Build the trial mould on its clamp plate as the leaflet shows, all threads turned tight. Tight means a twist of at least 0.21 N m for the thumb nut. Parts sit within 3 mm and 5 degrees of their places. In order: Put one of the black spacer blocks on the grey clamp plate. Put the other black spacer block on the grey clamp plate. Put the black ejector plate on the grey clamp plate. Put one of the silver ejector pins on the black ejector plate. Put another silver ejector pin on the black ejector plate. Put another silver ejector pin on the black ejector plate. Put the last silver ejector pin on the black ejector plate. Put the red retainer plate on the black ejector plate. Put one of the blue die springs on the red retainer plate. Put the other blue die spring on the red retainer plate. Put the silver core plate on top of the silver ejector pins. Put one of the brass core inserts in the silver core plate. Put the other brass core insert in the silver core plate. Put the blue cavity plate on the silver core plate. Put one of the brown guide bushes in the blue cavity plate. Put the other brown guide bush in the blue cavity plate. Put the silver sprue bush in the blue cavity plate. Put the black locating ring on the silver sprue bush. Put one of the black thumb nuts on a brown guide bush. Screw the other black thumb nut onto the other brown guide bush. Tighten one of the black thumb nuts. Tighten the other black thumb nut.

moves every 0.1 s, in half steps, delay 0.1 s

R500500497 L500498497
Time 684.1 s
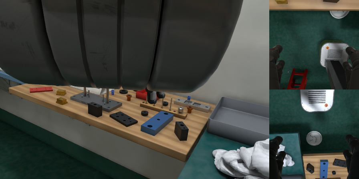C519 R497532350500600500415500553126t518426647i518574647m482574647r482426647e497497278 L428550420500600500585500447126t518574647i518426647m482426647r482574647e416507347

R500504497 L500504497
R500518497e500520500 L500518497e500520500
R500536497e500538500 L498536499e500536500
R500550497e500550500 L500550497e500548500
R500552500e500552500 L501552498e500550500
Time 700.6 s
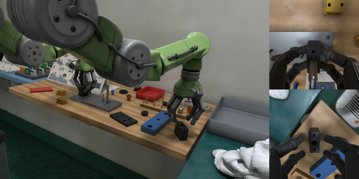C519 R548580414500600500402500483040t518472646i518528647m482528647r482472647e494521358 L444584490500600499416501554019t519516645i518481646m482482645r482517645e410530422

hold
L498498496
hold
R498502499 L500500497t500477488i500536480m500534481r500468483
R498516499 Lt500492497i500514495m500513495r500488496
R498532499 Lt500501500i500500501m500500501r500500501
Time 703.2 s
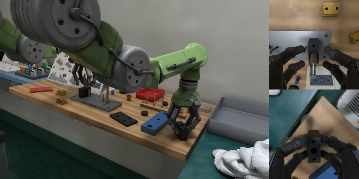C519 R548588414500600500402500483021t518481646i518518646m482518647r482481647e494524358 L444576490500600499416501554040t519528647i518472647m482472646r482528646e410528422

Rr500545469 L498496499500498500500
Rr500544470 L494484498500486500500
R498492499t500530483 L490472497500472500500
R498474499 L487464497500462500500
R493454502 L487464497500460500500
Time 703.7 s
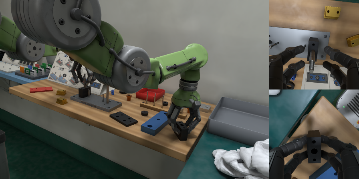C519 R548588414500600500402500482019t518483645i518518646m482518646r482483646e494524358 L443573490500600499409501542040t519528647i518472647m482472646r482528646e410527422

R474440517500502500500 L486462499500460500500
R452434536500504500500 L486462499500462500500
R434438552500512500500 L486462499500462500500
R422448561500522500500 L486464499500462500500
R417456564500526500500 L483466499500462500500
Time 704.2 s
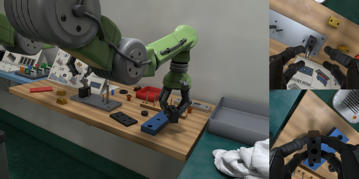C519 R537574422500600500401500488019t518483645i518518646m482518646r482483646e493521359 L440563490501600500400501508040t519528647i518472647m482472646r482528646e409521422

R417458564500526500500 L481468498500464500500
R418458563502528501500 L481476498499468502500
R418456563502528501500 L480486497499472502500
R418458563500526503500 L471494498500470500500
R417458564500526503500 L464496497500466500500
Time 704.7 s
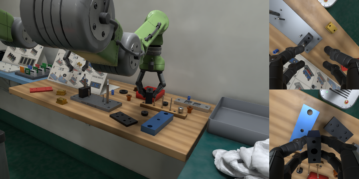C519 R516564439501600500401501513019t518483645i518518646m482518646r482483646e490518366 L435558490500600499402500479040t519528647i518472647m482472646r482528646e408516421

R416458561502526501500e488476551 L461496498500462500500
R416456561500526500500 L461496498500462500500
R418456563500526500500 L460494496500462500500
R418458563502528501500 L460494496502462501500
R418456563502526501500 L462496496502462501500
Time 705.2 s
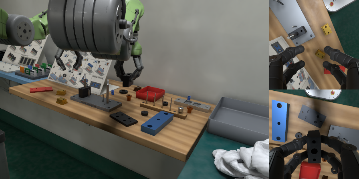C519 R495555455501600499407501535019t518483645i518517646m482517646r482483646e487513380 L425557490501600499415500448040t519528647i518472647m482472646r482528646e404514418

R419460561502524501500 L467496497500464500500
R426468556503520500500 L477496497500478500500
R435482548502514501500 L491496498500492500500
R456504534502506501500
R478520516
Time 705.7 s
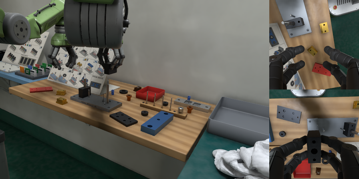C519 R476548470501600499414501552019t518483645i518518646m482518646r482483646e480507395 L419556490501600500427500431040t519528647i518472647m482472646r482528646e402512417

R495518503
L502498494
hold
hold
hold
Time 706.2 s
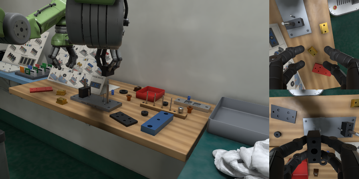C519 R474551472500600500414500552019t518483645i518518646m482518646r482483646e479509398 L419556490501600500427500432040t519528647i518472647m482472646r482528646e402512417

hold
R501498496
R502496494
R502496494
hold
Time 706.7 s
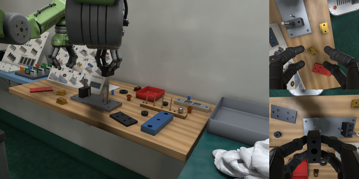C519 R474551472500600500414500551019t518483645i518517646m482518646r482483646e479509397 L419556490501600500427500432040t519528647i518472647m482472646r482528646e402512417

hold
hold
R500502497502500501500 Lt500506500i500495500m500495500r500506500
R501510496503500502500 Lt500511500i500489500m500489500r500511500
R502526494 Lt500514500i500486500m500486500r500515500
R502536497 Lr500511500
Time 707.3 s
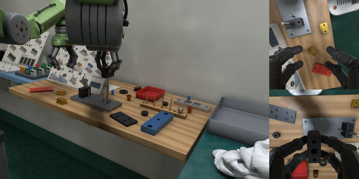C519 R474553472499600501414499551019t518483645i518518646m482518646r482483646e479510397 L419556490501600500427500432053t519535647i518466647m482466647r482534646e402512417

R500544497
R500546497 Lt500502500m500497500
R500556497
R501564496
R501570496
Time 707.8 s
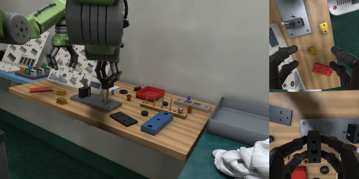C519 R474567472499600501414499551019t518483645i518518646m482518646r482483646e479517395 L419556490501600500427500432069t519543647i518458647m482457647r482543646e402512417

R501572496
R501558496
R500538497
R500524497
R501518496
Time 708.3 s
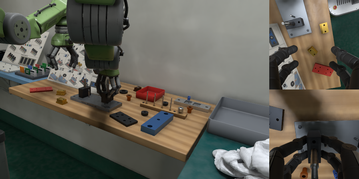C519 R474583472499600501414499551019t518483645i518518646m482518646r482483646e479522394 L419556490501600500427500432069t519543647i518458647m482457647r482543646e402512417

R501510496
hold
hold
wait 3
L501496496
hold
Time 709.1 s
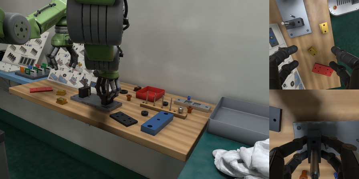C519 R474585472499600501414499551019t518483645i518518646m482518646r482483646e479523394 L419556490501600500427500432069t519543647i518458647m482457647r482543646e402512417

L501498496
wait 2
R500500497t500516493i500475488m500475488r500525489
Rt500501500i500499500m500499500r500501500
Rt500499500i500501500m500501500r500499500
Rt500499500i500501500m500501500r500499500
Rt500499500i500501500m500501500r500499500
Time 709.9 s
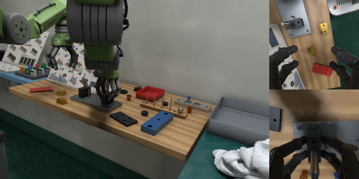C519 R474585472499600501414499551023t518481646i518520646m482520646r482480646e479523394 L419556489501600500427500432069t519543647i518458647m482457647r482543646e402512416

R501496498t500498500i500502500m500502500r500498500
R501476498t500492500i500508500m500508500r500492500
R502450497t500491501i500508500m500508500r500492500
R502430497501498498500t500494501i500506500m500506500r500494500
R504422495500496500500
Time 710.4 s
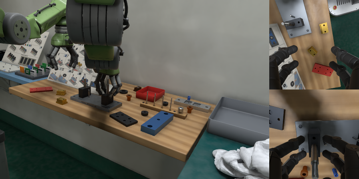C519 R474579471499600501414499551038t518472646i518527647m482527647r482473646e479522394 L419556490501600500427500432069t519543647i518458647m482457647r482543646e402512416

R505436497500494500500
R509456495500494500500
R511464493498490499500
R513460493498488499500
R513464493500490500500
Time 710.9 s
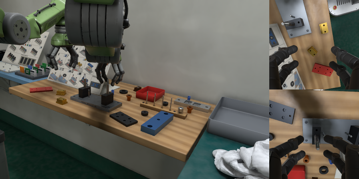C519 R476565471500600501411499545040t518472647i518528647m482528647r482472646e480518394 L419556489501600500427500432069t519543647i518458647m482457647r482543646e402512417

R513472493499492502500 L504498495
R515476491500494500500 L520498485
R517478491500494500500 L538498474
R521484489500492500500 L559498460
R524490489498492499500 L575500447e510502477
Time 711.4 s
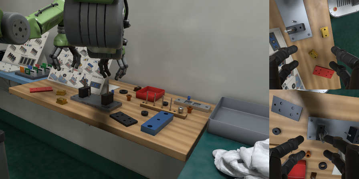C519 R480558469499600501408499539040t518472647i518528647m482528647r482472646e481515393 L424556486500600500427500432069t519543647i518458647m482457647r482543646e403512415

R532494485498492499500e512488491 L585500440e512512479
R542496482500488500500e508492493 L588502439e514510483
R565498472500482500500e511500493 L589500438e514500485
R587498464500476500500 L589500438
R602496458500472500500e521504483 L589500438e519500495
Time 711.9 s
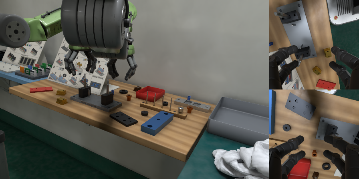C519 R492557465500600500404500528040t518472647i518528647m482528647r482472646e485514391 L446557472500600500427500432069t519543647i518458647m482457647r482543646e405513409

R606498456500470500500 L588502439e523506500
R609496455500470500500e521502486 L583502443e524504501
R610496457498470499500 L574500451
R607496457500470497500 L552504462
R606496459500470497500 L535506474
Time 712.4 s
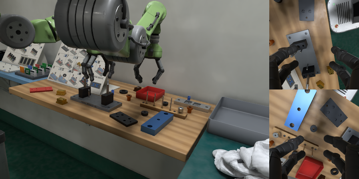C519 R520557454499600500400499502040t518472647i518528647m482528647r482472646e495515384 L467557458500600500427500432069t519543647i518458647m482457647r482543646e411513408

R605498457500470497500 L526512480
R600496459498472499500 L526520480
R583496466500476500500 L537534473
R561496474501482498500 L550546465
R532500485 L562556457
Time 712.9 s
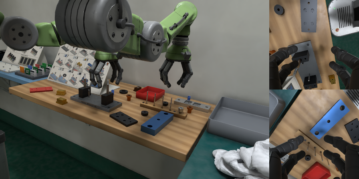C519 R544556445499600500402499478040t518472647i518528647m482528647r482472646e504512381 L476563452500600500427500432069t519543647i518458647m482457647r482543646e414515408

Re501468498 L566560455
R498498499498500499500 L563566455
L556568460
L541562471
L524550483
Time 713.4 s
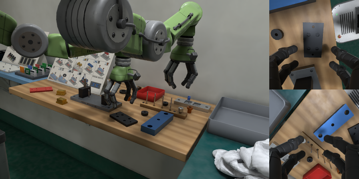C519 R547556443500600500403500476040t518472647i518528647m482528647r482472646e506511381 L492580441499600500427499432069t519543647i518458647m482457647r482543646e422519408

L509530492
hold
hold
hold
hold
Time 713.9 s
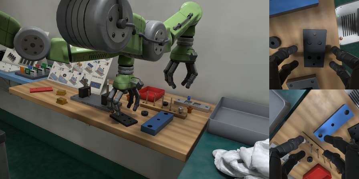C519 R547556443500600500403500476040t518472647i518528647m482528647r482472646e506511381 L494585440500600500427500432069t519543647i518458647m482457647r482543646e424521408

hold
R497498500 L496500499
L494500501
hold
R496498499
hold
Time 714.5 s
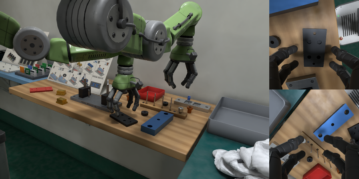C519 R547556444500600500403500476040t518472647i518528647m482528647r482472646e506511381 L494585440500600500427500432069t519543647i518458647m482457647r482543646e424522408

hold
Rt500494502i500507502m500506502r500493502
Rt500479504i500521504m500521504r500478504
R498498499t500465502i500536502m500536502r500463502
Rt500460498i500539498m500539498r500461498
Rt500474496m500528496
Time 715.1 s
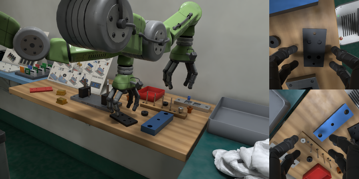C519 R547556444500600500403500476077t518453651i518546651m482546651r482453650e505511381 L494585440500600500427500432069t519543647i518458647m482457647r482543646e424522408

Rt500487497
hold
hold
Rr500499500
Rt500507500i500497500m500496500r500504500 L498502499e503512502
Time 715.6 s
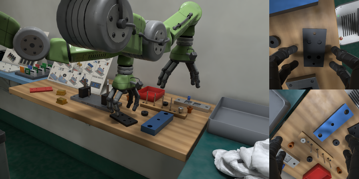C519 R547556444500600500403500476126t518426647i518573647m482574647r482427647e506511381 L494585440500600500427500432069t519543647i518458647m482457647r482543646e424522408

Rt500512500i500491500m500491500r500510500 L498514499
Rt500511500i500489500m500489500r500512500 L498526499
Rt500509499i500489499m500489499r500511499 L498528499
Rt500506499i500490499m500489499r500511499 L498528499
Rt500505500i500489500m500489500r500511500 L498524499
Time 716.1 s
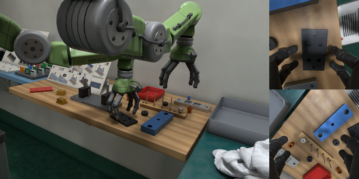C519 R547556444500600500403500476108t518438647i518562647m482562647r482439647e506512381 L494590440500600500427500432069t519543647i518458647m482457647r482543646e424524408

Rt500505500i500488500m500488500r500512500 L498520499
Rt500506500i500487500m500487499r500513498
Rt500507500i500488496m500488495r500512494 L497502500
Rt500508500i500488490m500488489r500513488 Li500499500
Rt500509500i500487485m500487486r500512487
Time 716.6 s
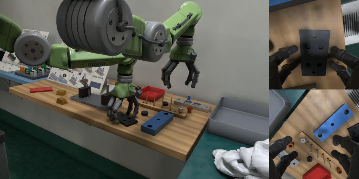C519 R547556444500600500403500476081t518448647i518544646m482544645r482457644e506512381 L494594440500600500427500432069t519543647i518458647m482458646r482543646e424525408

Rt500509496i500489488m500489489r500511490
Rt500509492i500490493m500489494r500510495
Rt500509489i500490498m500490498r500509498
Rt500512487i500490499m500490499r500510499 Li500499500m500499500
Rt500511491i500487499m500487499r500512499 Lt500494500i500506500m500506500r500494500
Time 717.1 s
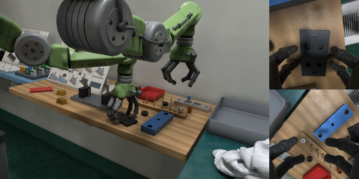C519 R547556444500600500403500476049t518462640i518527631m482526631r482474631e506512381 L494594440500600500427500432069t519543647i518458647m482457646r482543646e424525408

Rt500509495i500494500m500494500r500505500 Lt500489500i500511500m500511500r500489500
Rt500506499i500495500m500495500r500505500 Lt500488500i500512500m500512500r500488500
Rt500505500i500496500m500497500r500504500 Lt500489500i500512500m500512500r500488500
Rt500507500 Lt500493499i500509499m500508499r500492499
Rt500507500 Lt500479494i500529492m500528492r500473493
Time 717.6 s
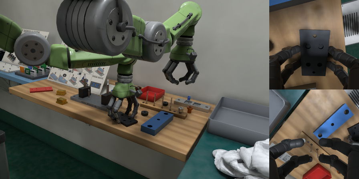C519 R547556444500600500403500476025t518475631i518516631m482516631r482484631e506512381 L494593440500600500427500432054t519535647i518465647m482465647r482536647e424525408

Rt500507500r500501500 Lt500466486i500546479m500546480r500456481
Rt500506500 Lt500463484i500551475m500550476r500452477
Rt500500499i500499500m500499500 Lr500453478
Rt500502498i500495498m500495498r500505498 L497500498i500550476
Rt500502500i500501500m500499500r500499500 L497488498r500454479
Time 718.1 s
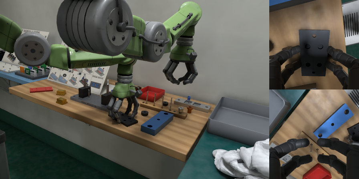C519 R547556444500600500403500476013t518484631i518513631m482514631r482487631e506512381 L494594440501600500427501432051t519533646i518466646m482466646r482533646e424525408

Rt500503499i500497498m500497498r500503498 L496466499
R492500507t500502501i500502501m500502501r500498501 L494436508
R480504522 L482414519500496500500
R465512541i500502501 L470402532500492500500
R452518559 L461400543500490500500
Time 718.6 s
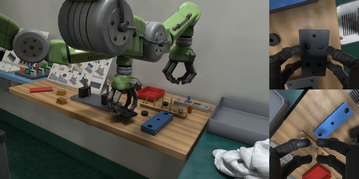C519 R546557446500600500403500476009t518487630i518512630m482512630r482488630e505512382 L492584442500600500428500431051t519533646i518466646m482466646r482533646e422522408

R443522572 L455404551500486500500
R440524580 L452410554499484502500
R439524582 L448420561499484502500
R439522582 L439436569502486501500
R440526577 L431456575502486501500
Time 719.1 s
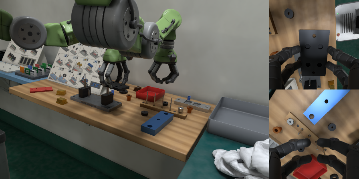C519 R532563464500600499403500476010t518487631i518513630m482513631r482487631e503512394 L481561455501600499436500423051t519533646i518466646m482466646r482533646e419513411

R442532574 L427470580500486500500
R453538560e491490531 L428484579500486500500e491500531
R469540539 L431494578502486501500
R482534519 L443510562502490501500
L464526540502494501500
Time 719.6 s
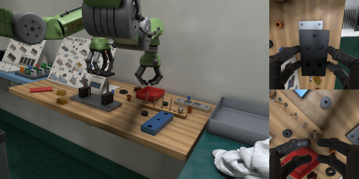C519 R520572481500600499403500476010t518487631i518513630m482513631r482487631e499509407 L464556475501600500446500416051t519533646i518466646m482466646r482533646e415511417

L482548516
R501498496 L493568502
L500576497
L502566497
L502544497
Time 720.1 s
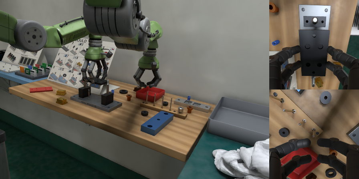C519 R519574482500600500403500476010t518487631i518513630m482513631r482487631e499509407 L458569481500600500449500414051t519533646i518466646m482466646r482533646e414518419

L501518496
hold
hold
L500496497
hold
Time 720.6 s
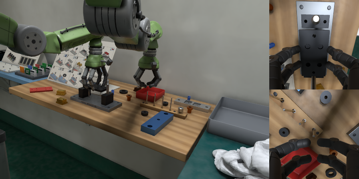C519 R519574482500600500403500476010t518487631i518513630m482513631r482487631e499509407 L458576481500600500448500414051t519533646i518466646m482466646r482533646e413521418

hold
R501498496
hold
hold
hold
L498500496
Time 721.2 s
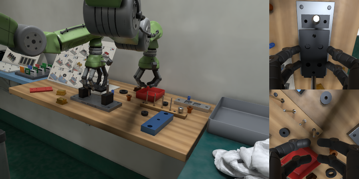C519 R519574482500600500403500476010t518487631i518513630m482513631r482487631e499509407 L458576481500600500448500414051t519533646i518466646m482466646r482533646e414521418

L499504494501502498500
L499510494
L500514497
R501498496 L500516497
L501516498
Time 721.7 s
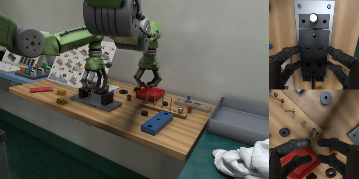C519 R519574482500600500403500476010t518487631i518513630m482513631r482487631e499509407 L458579481501600500448501415051t519533646i518466646m482466646r482533646e413522417

L500520497
L500524497
L500528497
L500528497
L500524497
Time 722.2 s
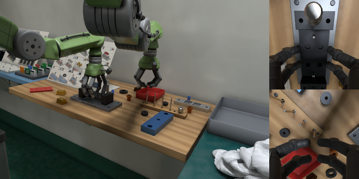C519 R519574482500600500403500476010t518487631i518513630m482513631r482487631e499509407 L458586481501600500448501415051t519533646i518466646m482466646r482533646e413524417

L500518497
L500508497
hold
hold
R500510497 L500500497t500481495i500528492m500527492r500475493
R500522497 Lt500501500i500501500m500501500r500500501
